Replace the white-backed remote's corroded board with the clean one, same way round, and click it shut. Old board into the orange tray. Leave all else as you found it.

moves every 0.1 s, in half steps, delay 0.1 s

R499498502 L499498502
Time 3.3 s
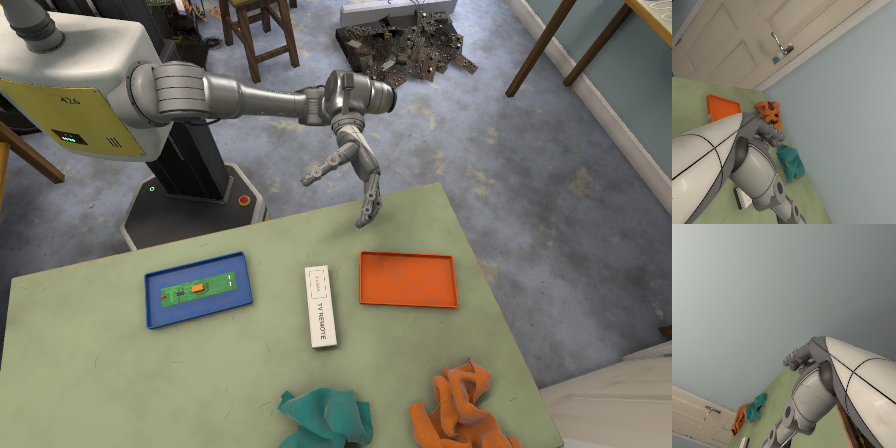C564 R329631274600504505504513401104t509490633i525612635m507613635r489613631e248692346 L505634328446506416418473551104t509510633i525388635m506387635r489387631e493691437

B498502501
B494508503
B488516505
R504496505 B482524507
B476532510
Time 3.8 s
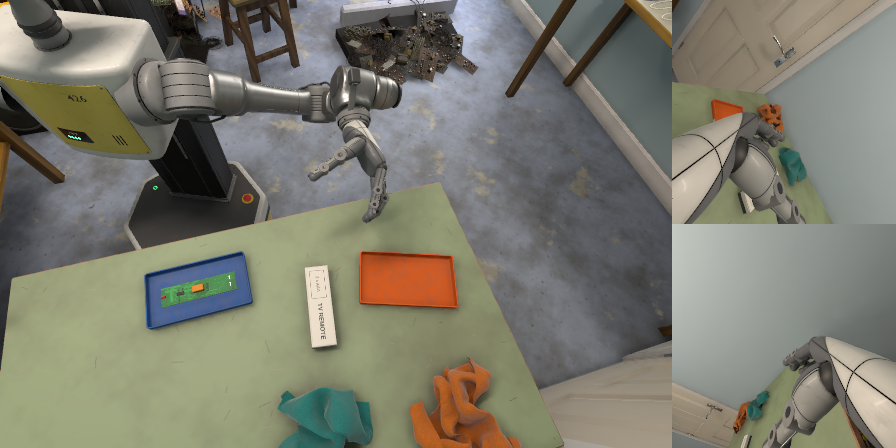C564 R335632276600503506505513401104t509490633i525612635m507613635r489613631e252691347 L510634332447506416418473550104t509510633i525388635m506387635r489387631e496691440

B471539513
B467544515
B463549516
B460553517
B457556518
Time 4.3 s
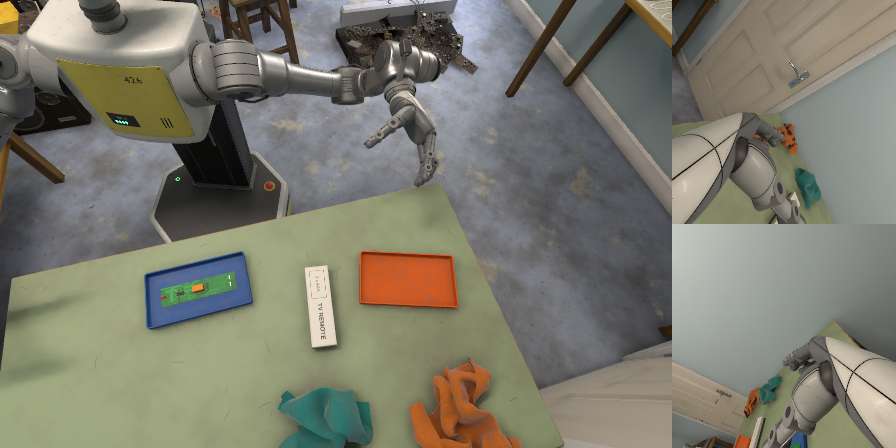C564 R366631288599504511510513401104t509490633i525612635m507613635r489613631e277692355 L538634353451506413415473546104t509510633i525388635m506387635r489387631e517691459

B456557519
B456557519
B457556518
B459554518
B462551517
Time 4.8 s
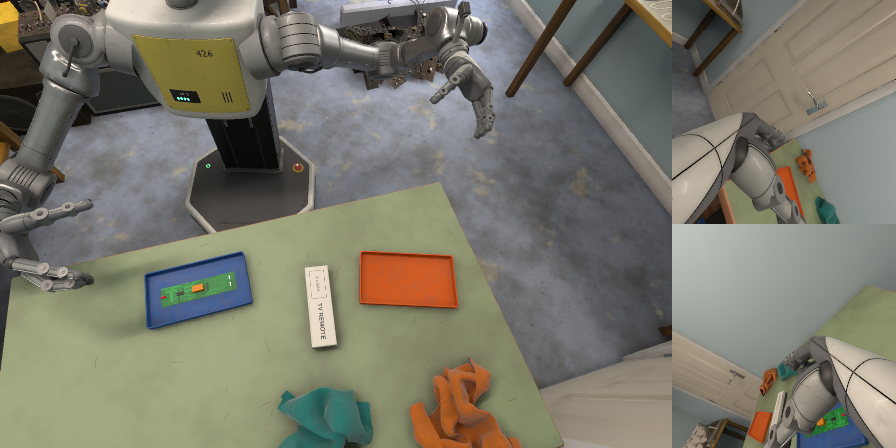C564 R406631308598504517517513402104t509490633i525612635m507613635r489613631e313692368 L574634384457506410413473540104t509510633i525388635m506387635r489387631e545691488

B465546515
B469541513
B474535511
B479528509
B485519507
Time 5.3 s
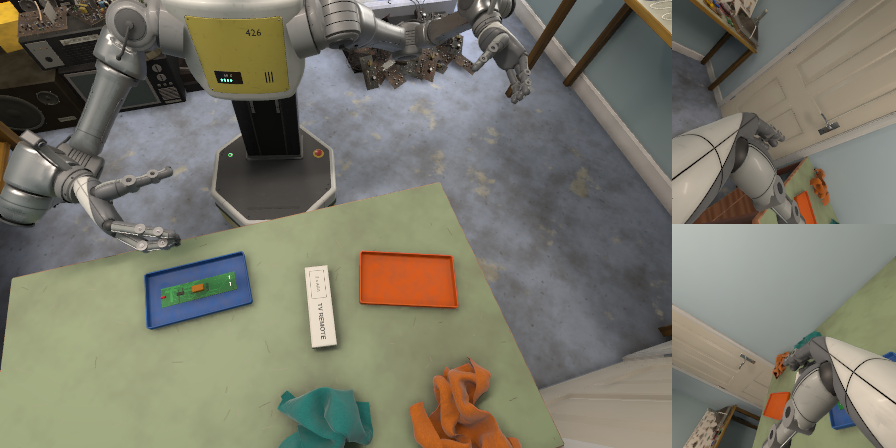C564 R435631324597504522522513403104t509490633i525612635m507613635r489613631e341692380 L599634408461506408411473536104t509510633i525388635m506387635r489387631e566691511

B492511504
hold
hold
hold
hold
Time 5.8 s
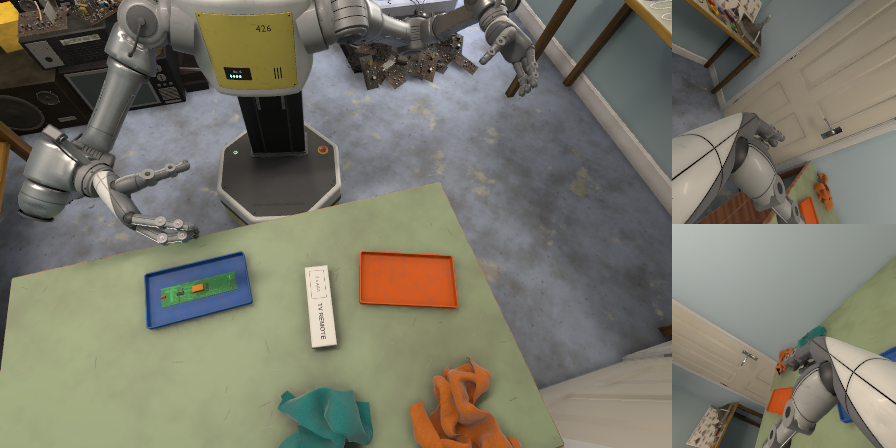C564 R440632326597504523522513403104t509490633i525612635m507613635r489613631e347692383 L603634412462506408410473535104t509510633i525388635m506387635r489387631e571691517

hold
hold
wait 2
Li499500500m500504500
Li497500500m499525496r499517501
Li494500500m499554477r499546491
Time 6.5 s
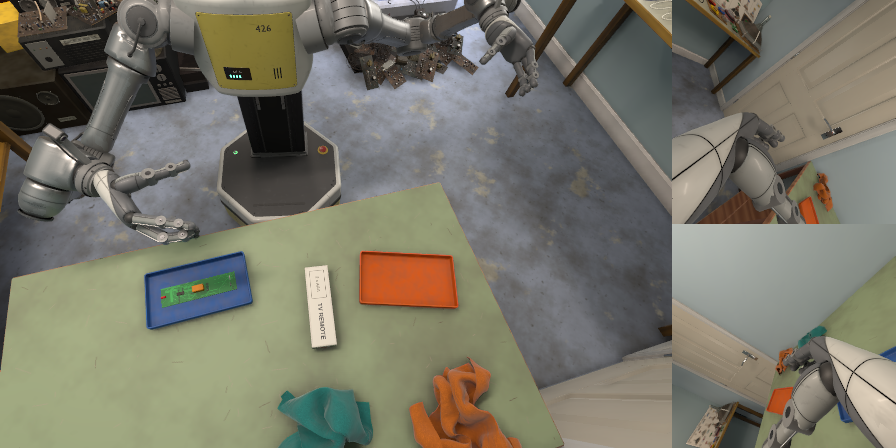C564 R440631327597504523522513403104t509490633i525612635m507613635r489613631e347692383 L603634413462506408410473535104t509510633i524387635m506391635r489387631e571691517

Li493500500m500556458r500565460
Lm501534455r501548443
Lm501512473r502520454
Lm501503489
Lm500501494r501500494
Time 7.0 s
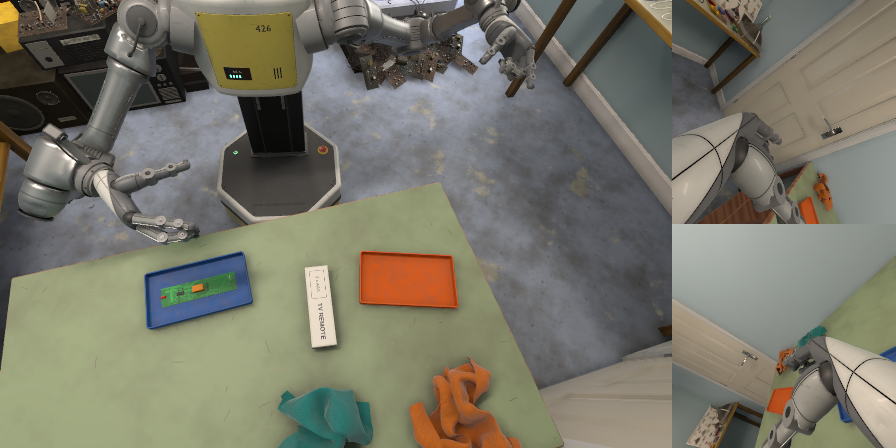C564 R440631327597504523522513403104t509490633i525612635m507613635r489613631e347692383 L603634413462506408410473535073t509510633i517389635m506452586r489457575e571691517

Lr500500498
Ri499500500m500496500 Lm500500497
Ri497500500m499475496r499483501
Ri494500500m499446477r499454491
Ri493500499m500444458r500435460
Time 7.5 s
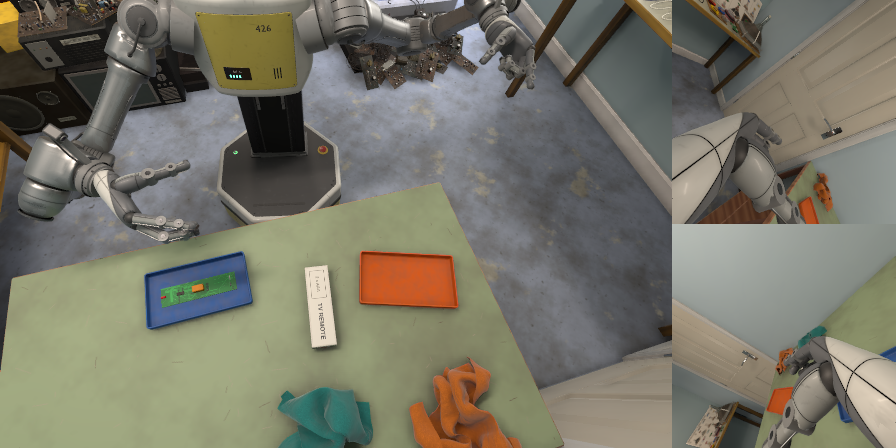C564 R440631327597504523522513403097t509490633i523612635m506595633r488602632e347692383 L603634413462506408410473535073t509510633i517389635m507453580r489457572e571691517

Rm501466455r501452443
Rm501488473r502480454
hold
Rm500499494r501500494
Rr500500498
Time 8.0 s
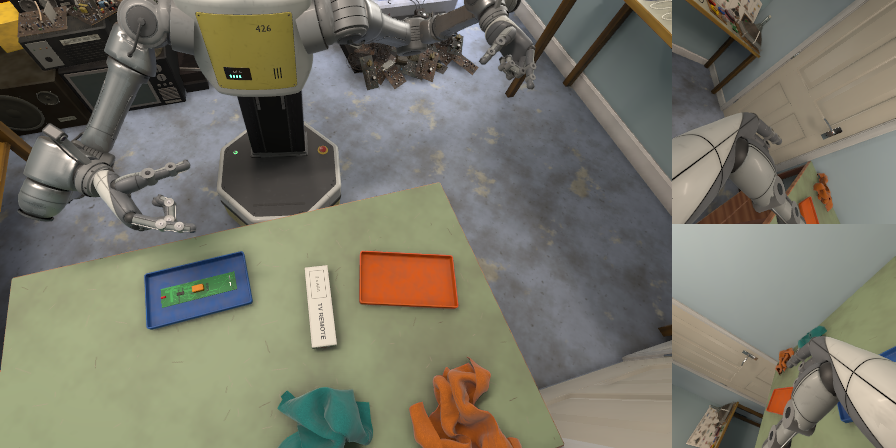C564 R440631327597504523522513403074t509490633i517612634m506547585r489543573e347692383 L603634413462506408410473535073t509510633i517389635m507453580r489457572e571691517

Rt501504501i500492502 L494498497t500496501i499502501
Rt501507501i499489502 L483504475t501493501i499506501
Rt502510500i500487501 L472508449t502490501i500509501
Rt502510500i500489500 L470510424t502490500i500510500
Rt502510500i500490500 L474512407t501491500i500510500
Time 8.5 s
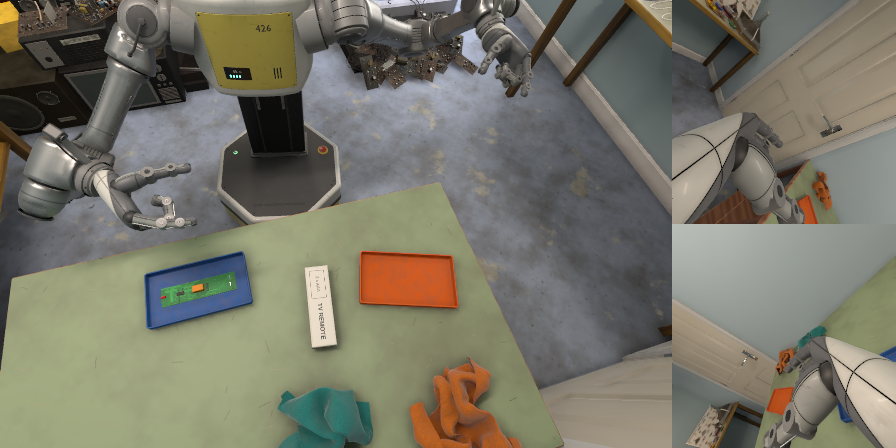C564 R440631327597504523522513403058t510499634i516599636m506547581r489543572e347692383 L599636405462506408410473535060t510501634i516398636m507453580r489457572e572691515

Rt502510500i500496500 L477514399t502491500i500509500
Rt501504500i500496500 L480512396501500499500t500498500i500502500
Rt501504500 L476510394509498495500t501486500i501513500m500500497r500499497
Rt500504500i500495500m500500499r500500499 L468506396513496491500t500500499i500500499m500500499r500500499
Rt501515499i501486499m500500497r500500497 L458504399519494488500t500498499i500501499m500500501
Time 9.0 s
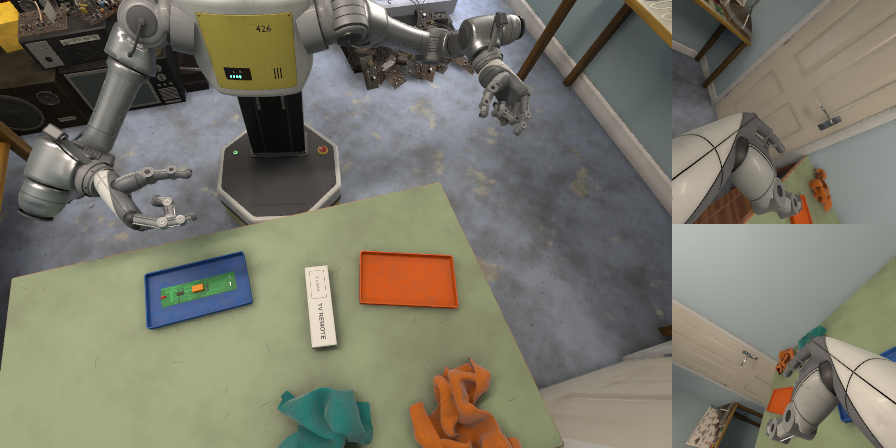C564 R440631327597504523522513403043t512510634i516591636m506547581r489543572e347692383 L594640378462510408410474534039t512487634i517412636m507453579r489456570e586686501

Rt500501500i500501500m500500499r500501500 L450504402520494487500
Rm500500501r500500501 L441506404520494487500m500500501r500500501
L433508410522494488500
L424510421523494487500
R497500500499500501500 L420512432523494487500e537374387
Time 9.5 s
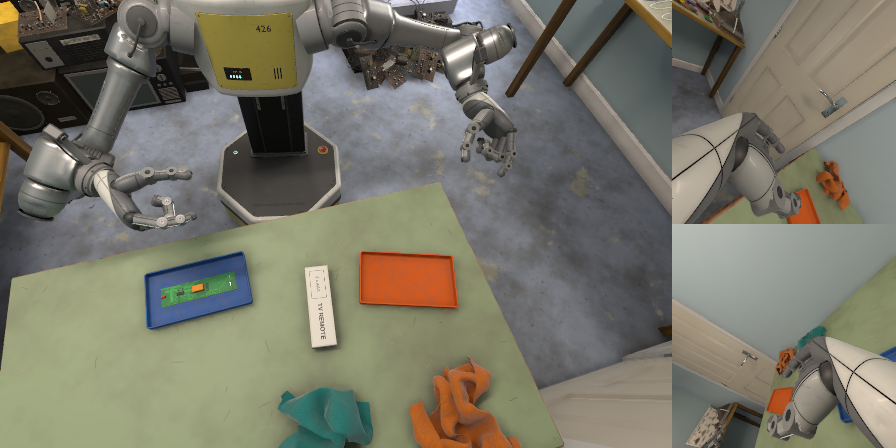C564 R440631327597504523522513403041t512512634i516590636m506547580r489543571e347692383 L579643353469530410406478526041t512489633i516410635m507453580r489457571e603666477

R500502492497500506500 L427512451520494489500
R502506482497500511500 L438510465517496492500
R505508479494500514500 L444512475516498494500e500394429
R504508477494500514500 L450512476513496493500e493426419
R502508476494502517500 L452512471513494493500e488486399
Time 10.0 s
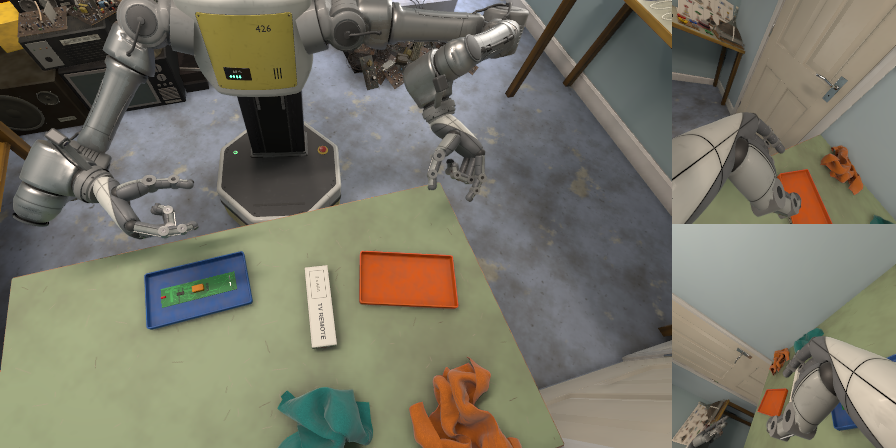C564 R441633323597512523522512403041t512512634i516591636m506547580r489543572e347688381 L563648342476546414403483518041t512489633i516410635m507453580r489457571e608637453

R505512473494502517500 L449512466516496494500e485538381
R508512471492502518500 L445514458519498494500
R508512465492502521500 L433516445523496492500e457536351
R507518461492502527500 L422520431524494491500e437504341
R507522455492502529500 L414518425526492490500e427476344
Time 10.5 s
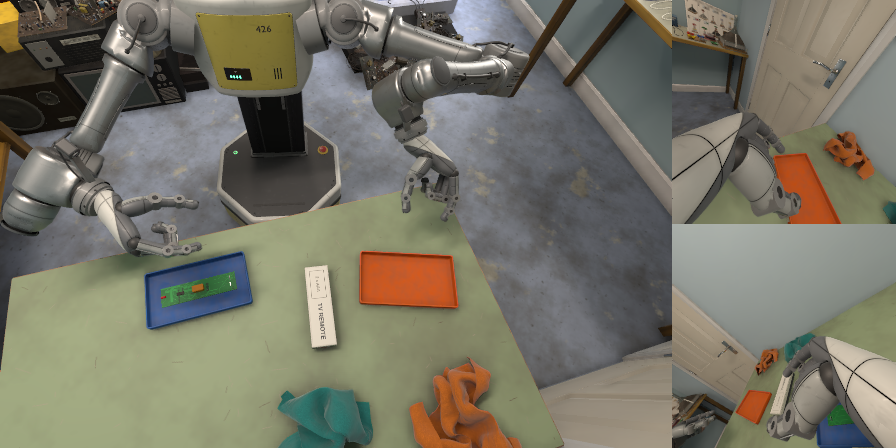C564 R443638314593530521519509402041t512512634i516591636m506547580r489543572e347681376 L549653330483560422402486511041t512489633i516410635m507453580r489457571e602641422

R509522456489504529500 L412518429527492491500e416458360
R511522459489504529500 L409522434527492491500e406454372
R511522459490504531500 L409522437527490491500e398448384
R511526459490504531500 L406524443526490492500e395450399
R511526459492506529500 L406524448527490494500e390452411
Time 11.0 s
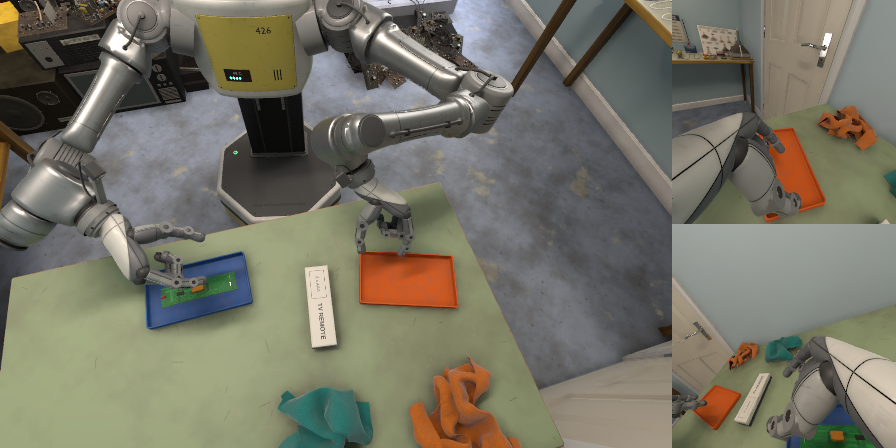C564 R445646302582555515515506401041t512512634i516591636m506547580r489543572e350671368 L526660312495579438400493500041t512489633i516410635m507453580r489457571e579631387

R511528462492506529500 L410526456526492495500e388456424
R513530464492504529500 L415526462524492497500e388464435
R511532468492504529500 L423522470521492497500e400470451
R512530472492504527500 L433518475517494498500e407472461
R511526476492504524500 L447514481513496499500e423474473
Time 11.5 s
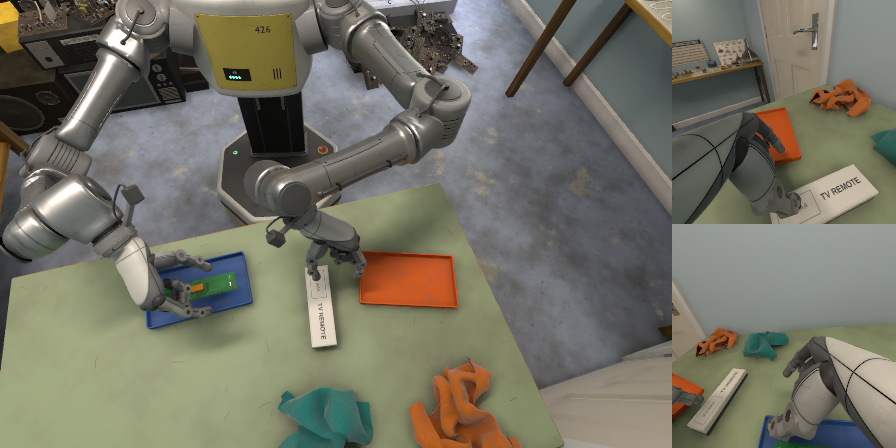C564 R447655292565575508510502401041t512512634i516591636m506547580r489543572e355661363 L505667302503590457400499491041t512489633i516410635m507453580r489457571e551620368

R509520483495504518500 L459510486511496500500e438484481
R506512492497504511500 L479504492e462490489
Le485496495
hold
R500496503 L501498504
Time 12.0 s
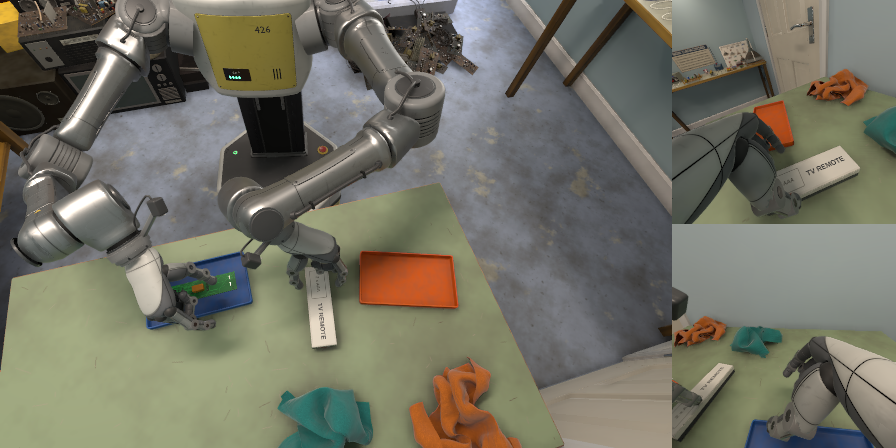C564 R449659288557582504508500400041t512512634i516591636m506547580r489543572e358658361 L498669300505593463401500488041t512489633i516410635m507453580r489457571e538615364

hold
L500498503500500500500
R501496504
hold
L503498503
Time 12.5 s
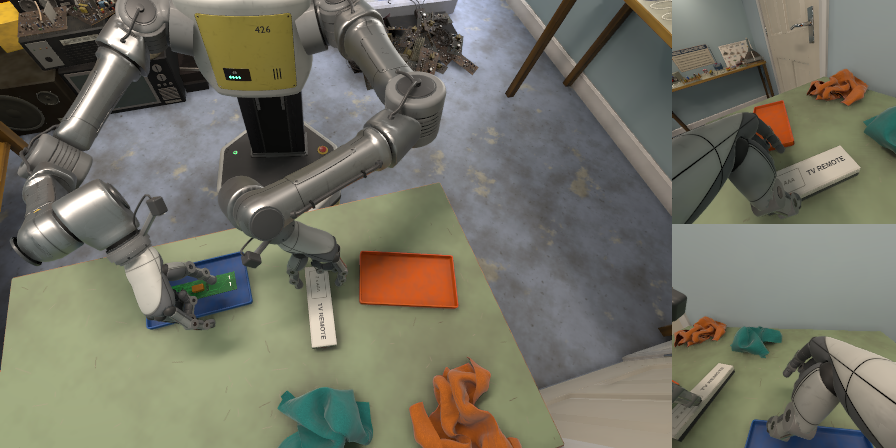C564 R448659288557582504508500400041t512512634i516591636m506547580r489543572e358658361 L498669300504593463401500488041t512489633i516410635m507453580r489457571e538615364

hold
hold
L500502503
L501520499511500500500e486510494
L502540496521500502500t500499500i500502500e475508491
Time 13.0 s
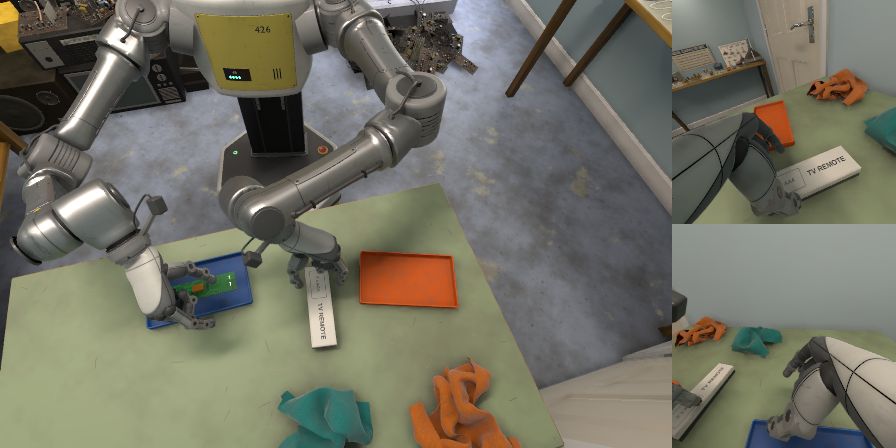C564 R448659288557582504508500400041t512512634i516591636m506547580r489543572e358658361 L498670300504593464401500488041t512489633i516410635m507453580r489457571e539615364

L502548496520500504500t501496500i500504500e475506491
L501544499513500502500e480506494
L501534501t500500501e485506495
L501526501503500500500t500495500i500507500m500500498r500500499e489506497
L501512501t500500501i500501500m500500499r499500500e493504498
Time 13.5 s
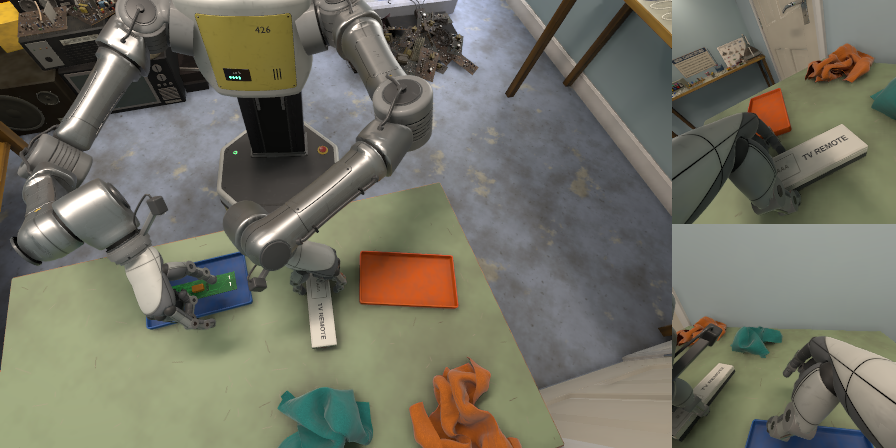C564 R448659288557582504508500400041t512512634i516591636m506547580r489543572e358658361 L498681299503597476401500488037t513486634i516414635m507453580r489457571e534616363

Lt500499500i500503500r499500500
Lt500493499i500507499m500500499r500500498
Lt500487498i501514498m500500496r501500497
Lt501481497i502518497r501500497
L503502503t501482497m500500497r500500497
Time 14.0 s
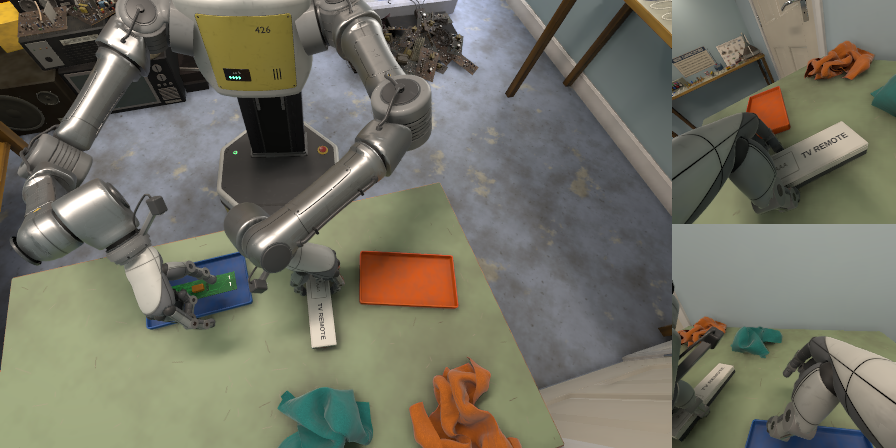C564 R448659288557582504508500400041t512512634i516591636m506547580r489543572e358658361 L498682299503597476401500488029t513482634i517421635m507453577r489457569e534616363

L504502502499508499500t501481497i502517497m500500497r500500497e501494501
L504502499499524499500t501481497m500500497r500500497e510478507
L507502496500536500500t501481497m500500497r500499497
L507502496501542499500t501481497m500500497r500499497
L509502497500542500500t501481497m500500497r500499497
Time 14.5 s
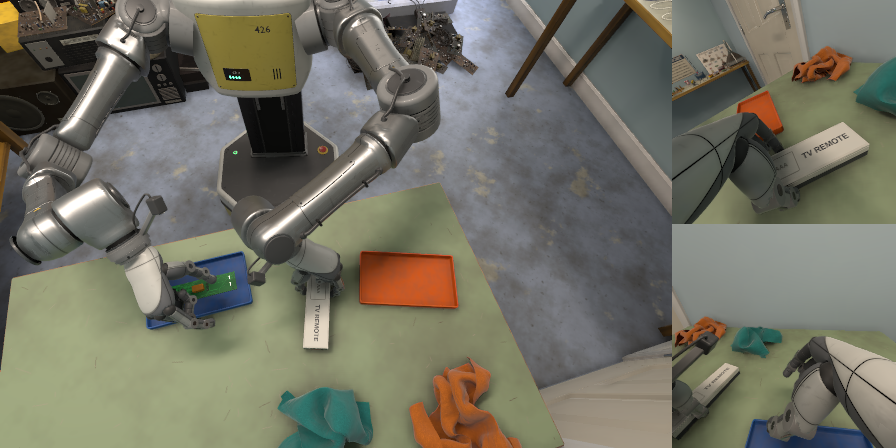C564 R448659288557582504508500400041t512512634i516591636m506547580r489543572e358658361 L498682298498597476400500506028t513482634i517422635m507453572r489456564e536612364

L507502496500542500500t501481497m500500497
L507500496500542500500t501481497m500499498r500499498
L507500496499542499500t501481497
R511502503 L507500496499542499500t501481497m500499499r500498499e542508516
R528506504 L506500495500542500500t501481497
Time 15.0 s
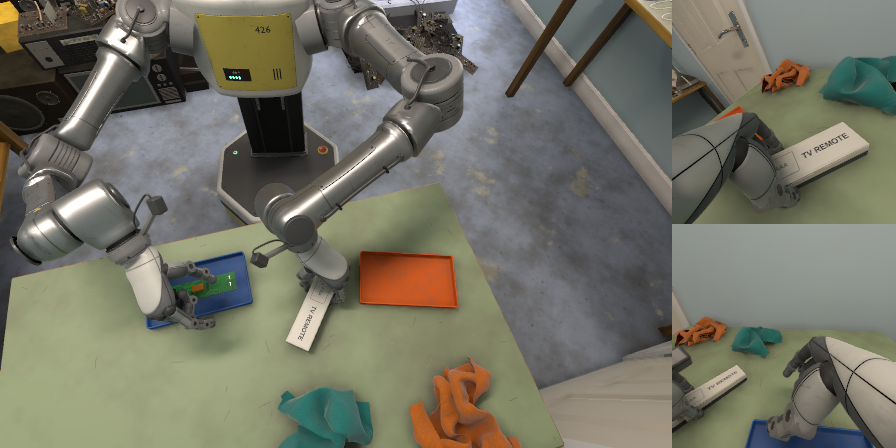C564 R449659288557582504508500400041t512512634i516591636m506547580r489543572e358658361 L499682297490597478409500542029t513482634i517422635m507452568r489455561e546609368

R545512504 L506500495500542500500t501481497
R556516505500500503500 L506500495500540500500t501481497
R565520508 L506500495500540500500t501481497
R572522507498500504500 L506500495499542501500t501481497
R572522507 L506500495499542501500t501481497
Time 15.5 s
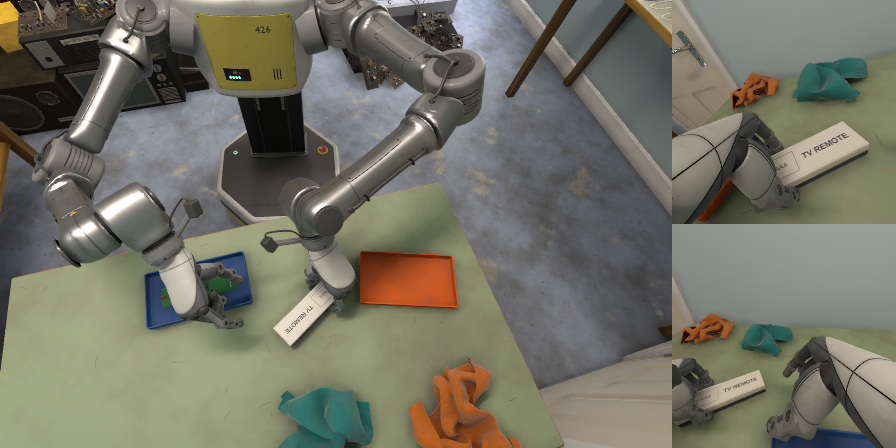C564 R462663289556583505508500400041t512512634i516591636m506547580r489543572e365658358 L500682295483597484430500571029t513482634i517422635m507452568r489453560e556610373

R569520507500500503500 L506500495499542501500t501481497
R563518507e554508491 L506500495500542500500t501481497
R558518506499500501500 L506500495500542500500t501481497
R549516506499500501500 L504498493499540501500t501481497
R544514506 L503498494499540501500t501481497
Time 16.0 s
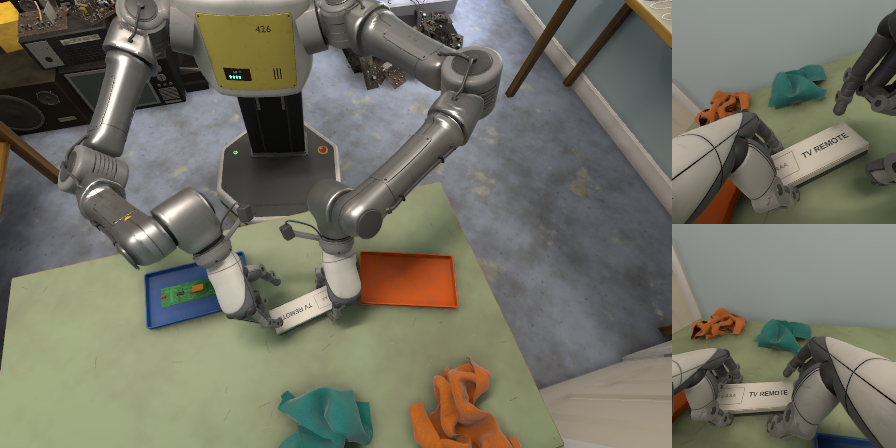C564 R479669291554584505508500400041t512512634i516591636m506547580r489543572e378659355 L501682294478597491460499592029t513482634i517422635m507452568r489453560e565613378

R537510504499500501500 L503498494499542501500t501481497
R531508504 L502498493499542501500t501482497
R521504505 L503498494499532501500t501482497
Lt501482497
Lt501481497
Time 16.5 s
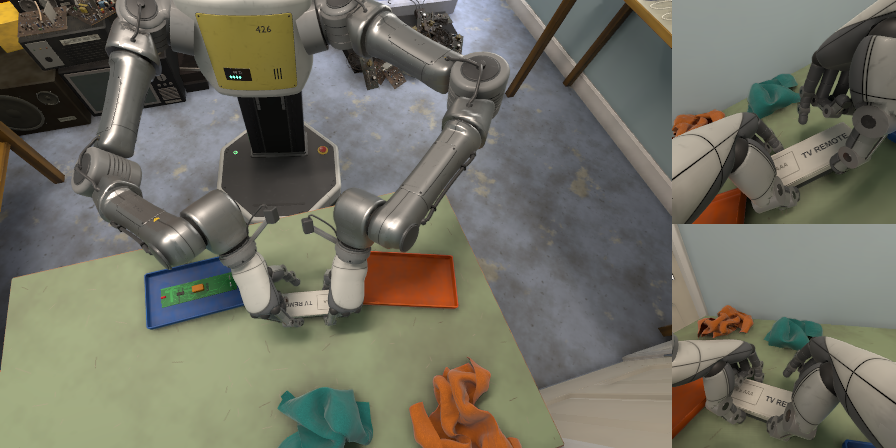C564 R487672291553585504508500400041t512512634i516591636m506547580r489543572e385658354 L502682292476597498491500600029t513481634i517422635m507452568r489453560e571618381

L496498501500502500500t501481497
Lt501482497
R499498501 Lt501482497
Lt501482497
Lt501482497
Lt501482497
L496498504t501482497
R496498501 Lt502482497
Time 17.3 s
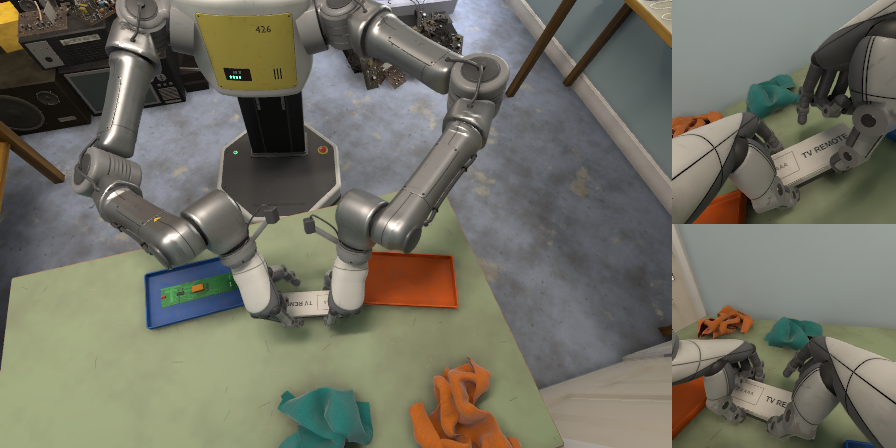C564 R487672291553585504508500400041t512512634i516591636m506547580r489543572e385658354 L502682292476597498492500600029t513481634i517422635m507452568r489453560e571618381

Lt502482497
Lt502482497
Lt502482497
R501500501501500501500 Lt502482497
R511510503500502503500 Lt502482497
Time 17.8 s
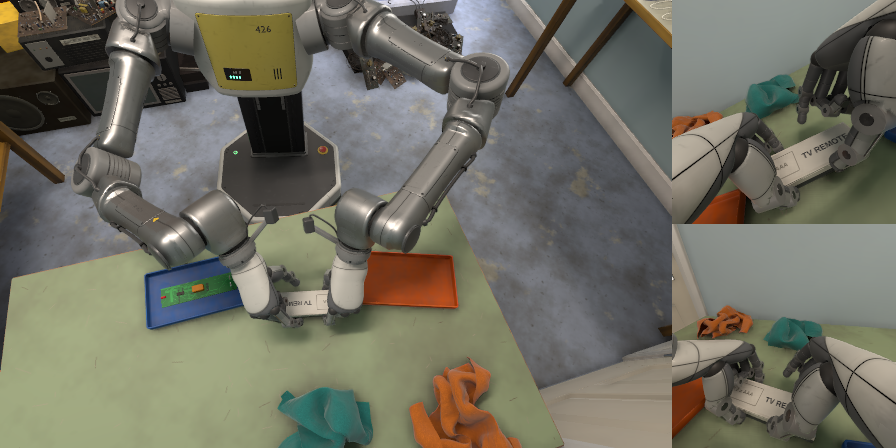C564 R487672291553585504508500400041t512512634i516591636m506547580r489543572e385658354 L502682292476597498492500600029t513481634i517422635m507452568r489453560e571618381

R523520504500502506500t500501500i500499500 Lt502482497
R524526505500502506500t501504500i500496500 Lt502482497
R518526505500502506500t500503500i500497500 Lt502482497
R510524502t501513499i501487499m500500498r500501498e518514502 Lt502482497
R506518503t500499500i500498500m500499500r500501500 Lt502482497
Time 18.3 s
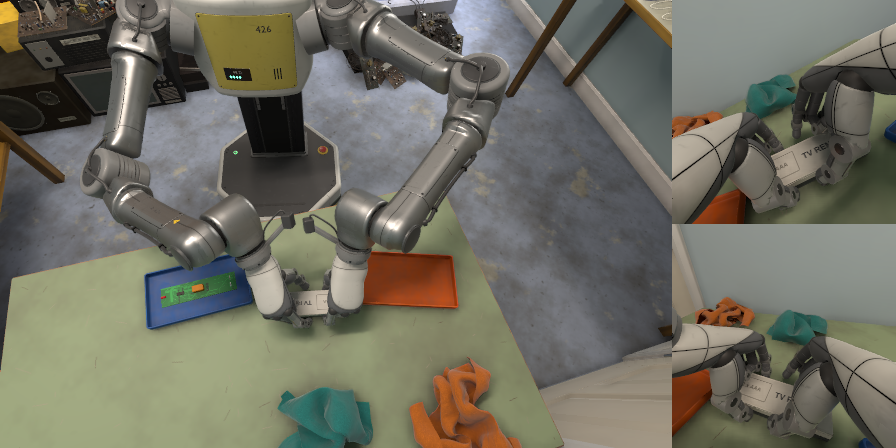C564 R491678291549587504507500400036t513515634i517587636m506547580r489543571e389659354 L502682292476597498492500600029t513481634i517422635m507452568r489453560e571618381

R503510503499500501500t500502500i500496500 Lt502482497
Rt499497500i499505500m500500501r500499501 Lt502482497
Rt500499500 Lt502482497
Ri500498500 Lt502482497
Rt500499500i500495500 Lt502482497
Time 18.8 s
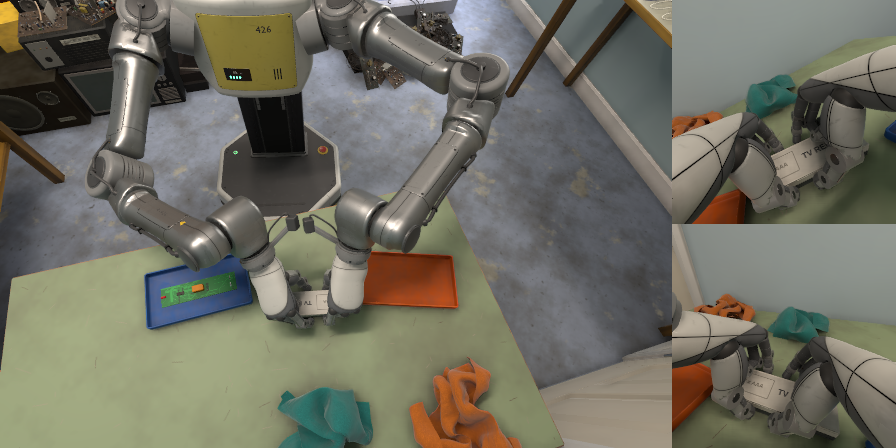C564 R492680291548587503507500400035t513515634i516586635m506547580r489543571e391660354 L502682292476597498492500600029t513481634i517422635m507452568r489453560e571618381

Lt502482497
Ri500495500 Lt502482497
Ri500495500 Lt502482497
Ri500495500 Lt502482497
Rt501508500i501493499m500500499r500500499
Rt501520497i502482495m500500497r500500497
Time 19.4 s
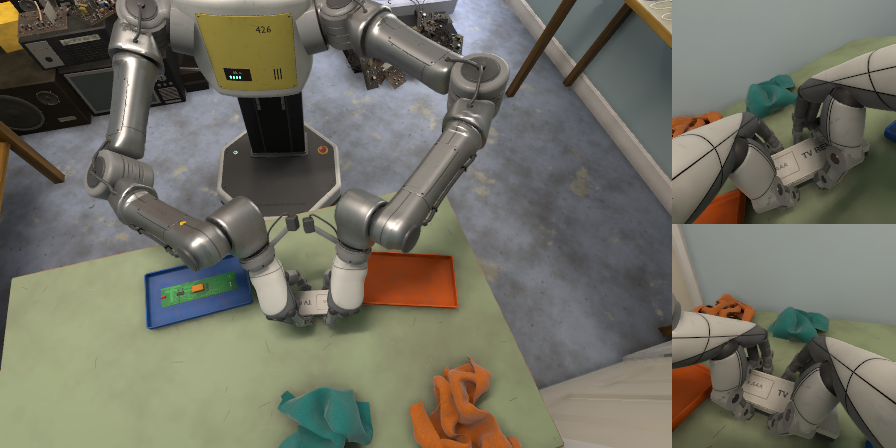C564 R492680291548587503506500400032t513515634i516579636m507547580r489543571e391660354 L502682292476597498492500600029t513481634i517422635m507452568r489453560e571618381

Rt503531493i504471490m500500496
Rt502533492i504468489r500500497
Rt503535491i505466488m500500497r500500497
Rt503534491m500500497r500500497
Rt503534491m500500497r500500497
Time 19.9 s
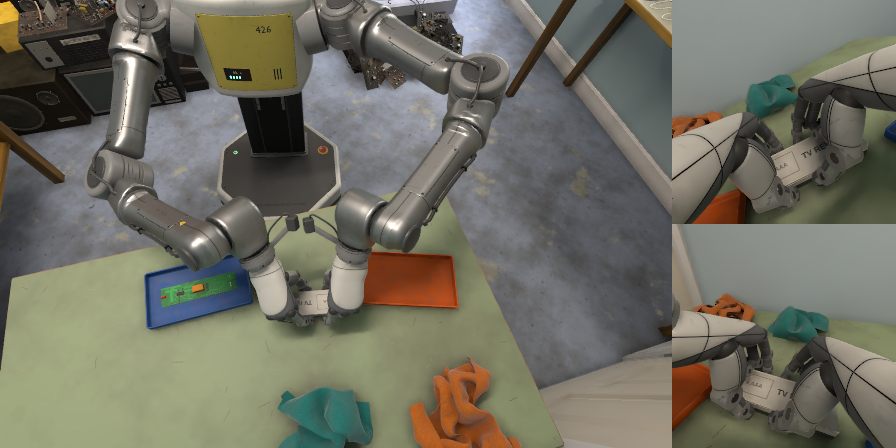C564 R492680291548588503506500400027t513519634i522577636m507547575r489543567e391660354 L502682292476597498492500600029t513482634i517422635m507452568r489453560e571618381

Rt503533491m500500497r500501497 L496500501
Rt504533491i496466487m500500497r500501497
Rt504533491m500500497r500501497
Rt505533491m500500497r500501498 Lt502481496
Lt502480496
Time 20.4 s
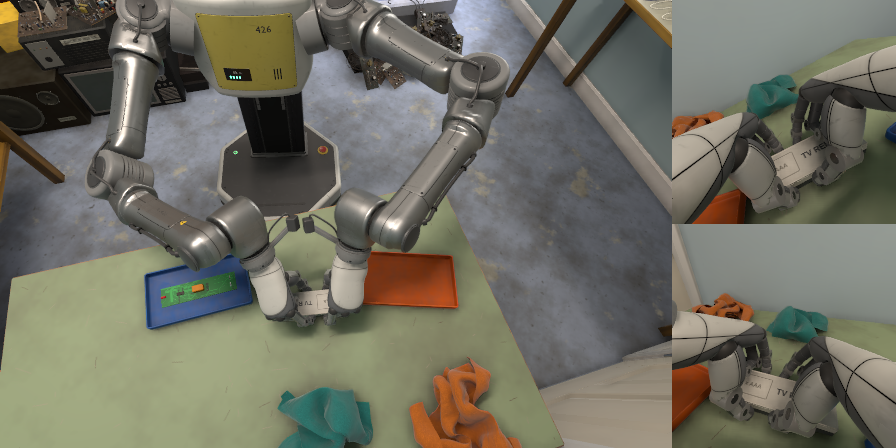C564 R492680291548588503506500400027t513519634i520577635m507547570r489544562e391660354 L502682292476597498492500600029t513482634i517422635m507452568r489453560e571618381

Ri501466488m500501498r500502499 Lt502481496
Lt502481497
Lt502481497
Lt502482497i501517496
Lt503478496i502521495
R499496501 L499500501t503468492i503530490
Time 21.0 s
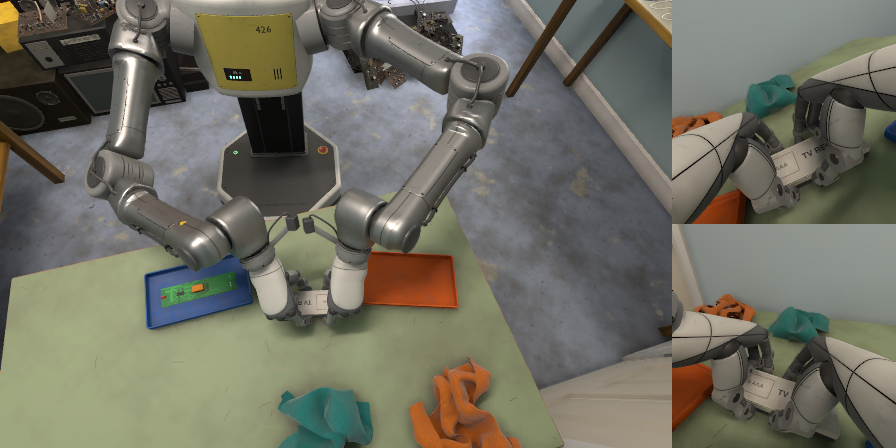C564 R492680292548587503507500400028t513519634i515577635m507548568r489546561e391660354 L502682292476597498493500600029t513481634i517422635m507452568r489453560e571618381

R499492501 L499502501t504466491i504532489
R499490501 L497504503t504464490i504534488
R497488503 L498508504t504464490
R497488503 L500510503t504464490
R499486501t505534491m500501500 L500512503t504464490i506533489
R497486500t505534491 L500514503t504464490
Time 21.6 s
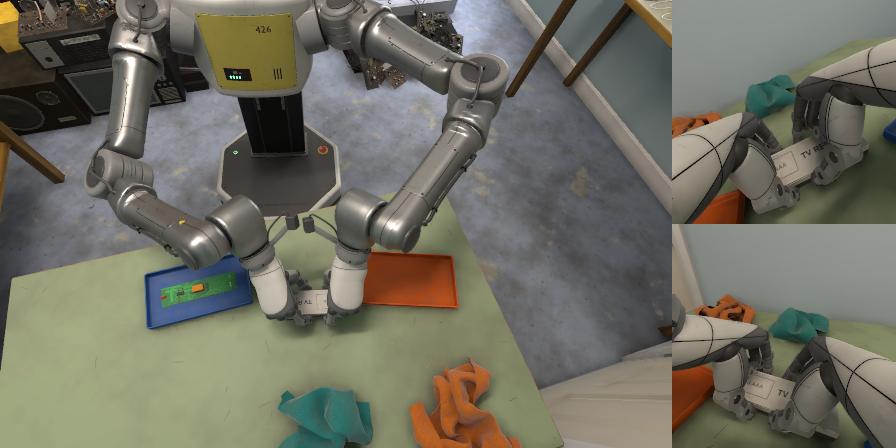C564 R492679292548588503507500400028t513519634i515577635m507548568r489546561e391660354 L501682292475597498493500600028t513481634i515423635m507452568r489453560e571618381

R497486500t505534491 L500516503t504464490
R499484501t505534490 L499518501t504464490
Rt505534490 L499520501t503464490
R497486503t505534491 Lt503464490
Rt504534491 Lt503464490
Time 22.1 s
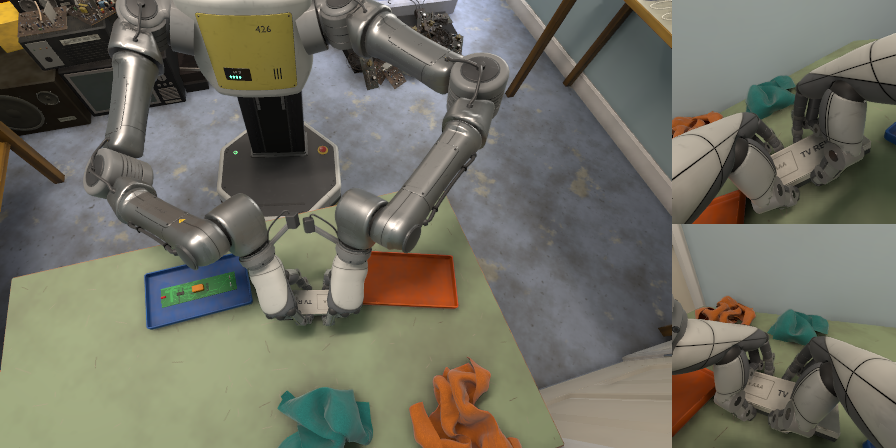C564 R492678292548588503507500400028t513519634i515577635m507549568r489546561e391659354 L501682292475597498492500600028t513481634i518422635m507452568r489453560e571618381

Rt504534491 Lt504464490
Rt504534491 Lt503465490
Rt503531492i505469490 L497516503t502473494i502526493
R497502500t503526494i505474492 L497508503t500491499i500509499
Rt502522495i504477494 L497500503t500501500i500499500
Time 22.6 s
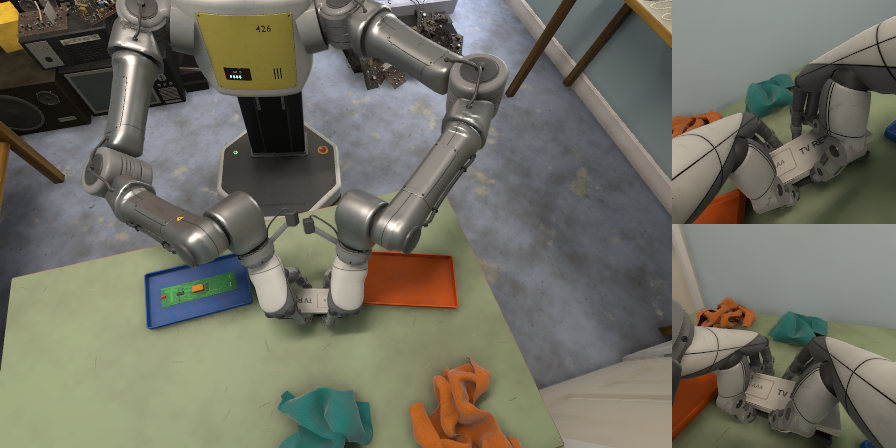C564 R492676292548587503507500400028t513519634i515577635m507549568r489546561e391658354 L502682292475597499493499600028t513481634i518422635m507452568r489453560e571619381

Rt502519496i503480495 L500498503
Rt502517497i502482496 L498496504
Rt502516498i502483496 L498494504t500501500i501500500
Rt501515498i502484497 L497490503t499503500i500498500
R499492501t501515498i501485497 L499478501t499506500i499493500m500501503r500501503
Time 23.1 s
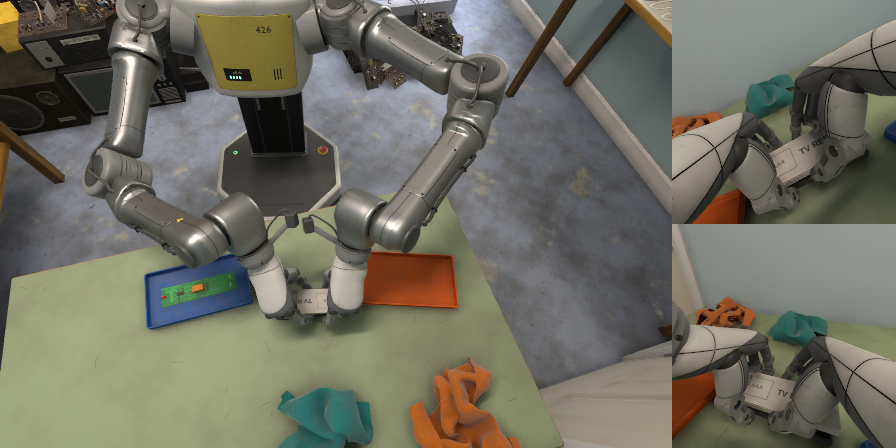C564 R492677291548587503507500400029t513518634i516578636m507549568r489546561e391658354 L501682292476597499492500600031t513483634i518419636m507452568r489453560e571618381

R496486501t501515498 L499466501t499504500m500501506r500501505
R477480502t501515498 L499454501t500501500i499496500m500500506r500501506
R455480498t501515498i502486497 L497448503t501496500i499502500m500500509r500502508
R430486489t501514498e453508505 L497450503t501493500i499507500r500502506
R415492476t501514498 L497460503t501491500i499510500
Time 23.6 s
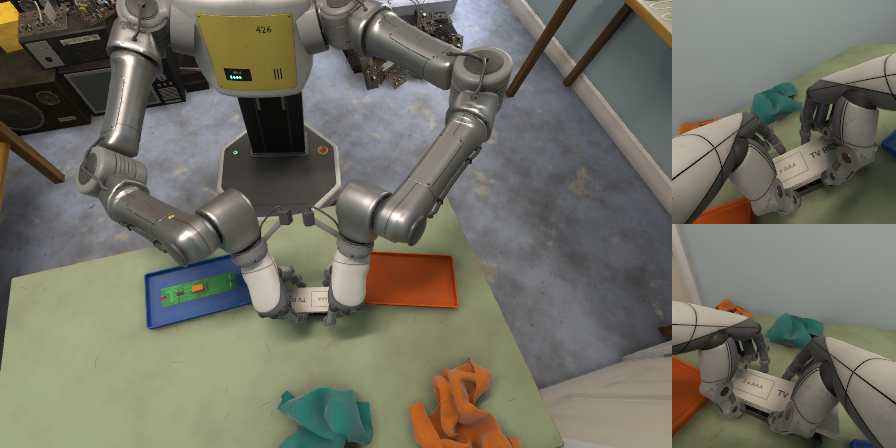C564 R488674291548588503506500400030t513517634i516577636m507549568r489546561e387657354 L502673292476597498492500600037t513486634i517414636m507453575r489455568e571615382

R420492446t501514498 L491476503500500508500t502490500i500511500
R437490417t501514498i502487497 L486494502499500517500t501492500i500498500m500500501
R458490405t501514498 L486506502498500521500t501492500
R470490405t501514498 L486510502496502523500t502491500e511526503
R476490416t501514498 L484514504498502524500t500501500i500506499
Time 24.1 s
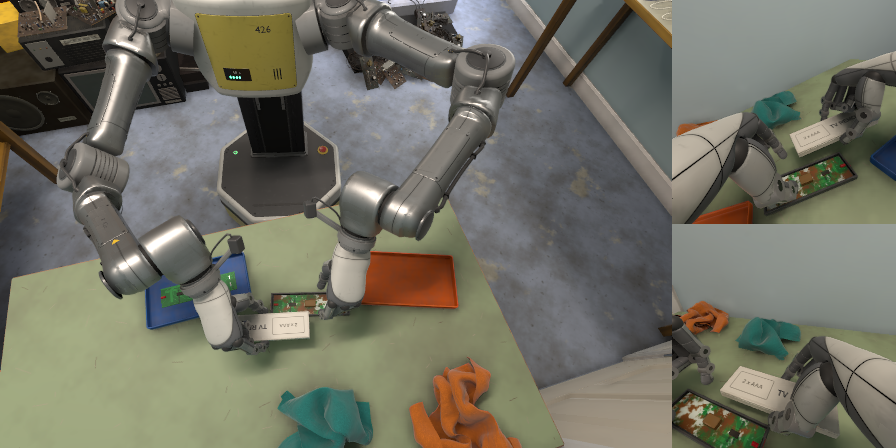C564 R471672275548587504507500400030t513517634i517577635m507549568r489546561e381654354 L499669292467594498492500600021t515473634i516419636m507453580r489456571e573616383

R480490429t501514498 L484514504499502523500t500499499i501512499m500500498r500500499
R484492441t501514498 L486516502498500521500t500499500i500502500m500501500r500500501
R486494456t501514498 L487514501498500521500i499501500m500500501
R494496476t501514498 L493508501i499502501m500500501r500500501
Rt501514498 Lt501497500i500505500
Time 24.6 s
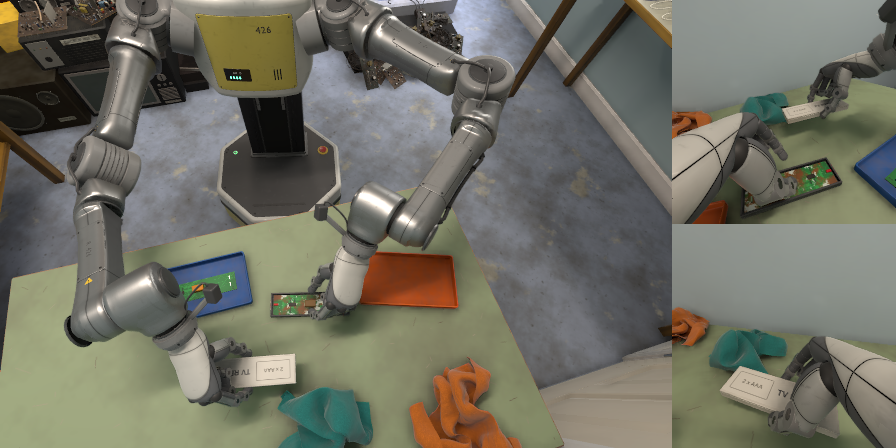C564 R466670257549587504507501400030t513517634i517577635m507549568r489546561e392646351 L495672292449586497494500600014t515469634i517424635m507453580r489456572e576623385

Rt501514498 L497498503i500505500
Rt501514498 Li500506499
Rt501514498 Lt500498499i500506499m500500499r500500499
Rt501514498 Lt500501500i500501500m499500500
R498498504t501514498 Li500499500m500500501
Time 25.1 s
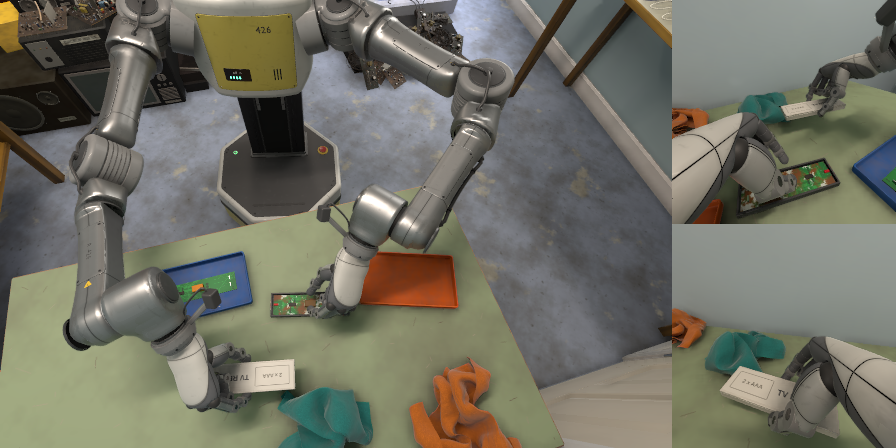C564 R466670256548587503507500400030t513517634i517577635m507549568r489546561e393645351 L494673292447585497494500600007t516466634i516432635m507453580r489456572e577624385

Rt501514498 Lt500497499i501503499m500500499
R498498504t501514498 Lt500501500i500501500m500499500
Rt501514498 Lt500501500m500499500
Rt501514498 Lt500497499i500503499m500500499r500500499
Rt501514498 Lt501490498i501509497m500500496r500500497
Rt501514498 L497506503500502500500t500490498i501509497r500500497
